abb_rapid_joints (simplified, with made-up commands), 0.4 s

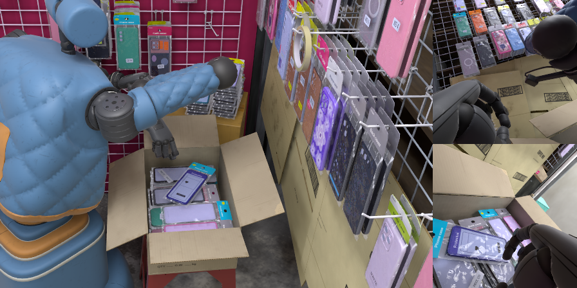R joints 122 17 -120 131 -76 96 32, 375 -180 648, -4 -4 -100, -22 -97 5, 19, tips 17 22 108, 26 71 109, 6 44 75, -13 41 67. L joints 36 40 -41 130 60 -18 -2, 497 6 729, 23 -79 -57, -46 43 -78, 0, tips 17 -39 107, 24 -50 109, 6 -44 71, -13 -40 63. Torso joints 94. Camera -500 -1155 1684, 61 52 -60, 68 -73 6
T_ROB_R: MoveAbsJ [122.0,16.6,-120.0,131.2,-76.3,95.6,31.7], v10, fine, tool0;
T_ROB_R: g_MoveTo 19.2;
T_ROB_R: Set_thumb [17.3,21.6,107.8];
T_ROB_R: Set_index [26.2,70.9,109.0];
T_ROB_R: Set_middle [5.6,43.7,74.8];
T_ROB_R: Set_ring [-13.1,40.6,67.1];
T_ROB_L: MoveAbsJ [35.9,40.1,-41.4,129.6,59.8,-17.9,-1.9], v10, fine, tool0;
T_ROB_L: g_MoveTo 0.0;
T_ROB_L: Set_thumb [16.9,-38.9,107.2];
T_ROB_L: Set_index [24.2,-50.5,108.8];
T_ROB_L: Set_middle [5.6,-44.0,70.5];
T_ROB_L: Set_ring [-13.2,-40.4,63.0];
Set_torso [93.8];

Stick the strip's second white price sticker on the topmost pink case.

T_ROB_R: MoveAbsJ [123.5,15.6,-121.7,131.7,-77.1,95.5,30.9], v20, fine, tool0;
T_ROB_R: g_MoveTo 19.5;
T_ROB_R: Set_thumb [17.3,21.9,107.4];
T_ROB_R: Set_index [26.1,71.1,108.4];
T_ROB_R: Set_middle [5.6,43.8,74.6];
T_ROB_R: Set_ring [-13.2,40.6,67.2];
T_ROB_L: MoveAbsJ [36.0,40.2,-41.6,129.4,60.0,-17.6,-2.1], v10, fine, tool0;
T_ROB_L: Set_thumb [17.2,-40.1,106.9];
T_ROB_L: Set_index [24.3,-48.8,107.9];
T_ROB_L: Set_middle [5.6,-43.9,70.4];
T_ROB_L: Set_ring [-13.2,-40.4,62.9];
Set_torso [94.7];
